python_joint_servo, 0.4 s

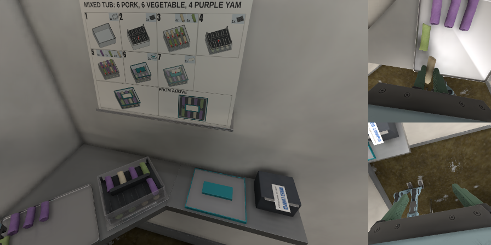R joints 9 113 9 134 105 -72 46, 328 -362 1023, 0 0 -100, 0 -100 0, 110. L joints 72 115 -88 132 79 -55 62, 197 504 873, -1 0 -100, 66 -76 0, 19. Torso joints 454. Base. Head 14 35. Camera 170 21 1386, 80 20 -57, 24 -97 0
right.servo_j([0.160, 1.979, 0.164, 2.346, 1.827, -1.255, 0.811])
right.gripper.move(0.110)
left.servo_j([1.250, 2.014, -1.535, 2.309, 1.375, -0.955, 1.076])
left.gripper.move(0.019)
torso.move(0.454)
base.move(0.000, 0.000, 0.000)
head.move(0.242, 0.610)

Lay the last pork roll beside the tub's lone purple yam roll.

right.servo_j([0.161, 1.978, 0.163, 2.346, 1.826, -1.256, 0.811])
left.servo_j([1.279, 1.828, -1.306, 2.364, 1.417, -1.203, 1.316])
left.gripper.move(0.018)
